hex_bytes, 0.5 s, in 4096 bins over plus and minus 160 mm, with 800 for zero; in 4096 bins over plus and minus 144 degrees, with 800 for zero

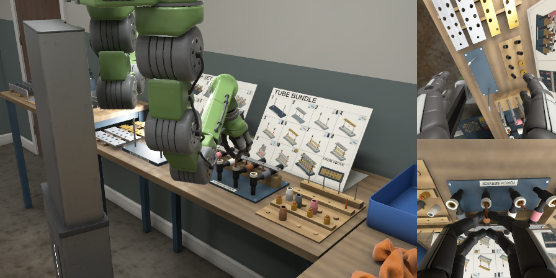R 101 545 1306, 23 94 25, -71 -1 70, 3, tips 18 -9 147, 18 10 147, -18 6 147, -18 -7 146. L -257 460 1661, 0 100 0, 92 0 40, 126, tips 18 74 147, 18 -74 147, -18 -74 147, -18 74 147. Base. Camera 1529, 0 35 93, 100 0 0

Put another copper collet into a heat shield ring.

8557FB8FD800800800FFF800800800800800800800800800800800800800800800800800800000800800800800800800800800800800800800800800800
